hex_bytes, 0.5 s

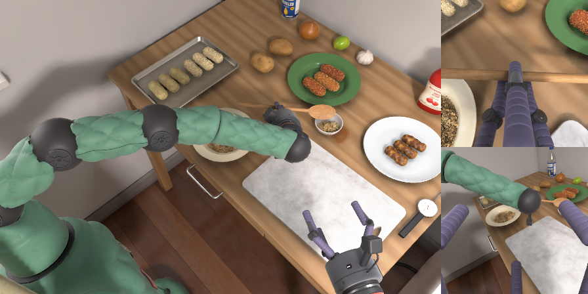R 152 721 312, -25 7 97, 90 -34 26, 102. L 99 929 741, -10 49 87, 94 -25 25, 18. Camera 1016, -6 83 55, 100 7 0

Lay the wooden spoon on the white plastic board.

7716CC81582E6A05242AD7327D65B490E4CE7ACFFF
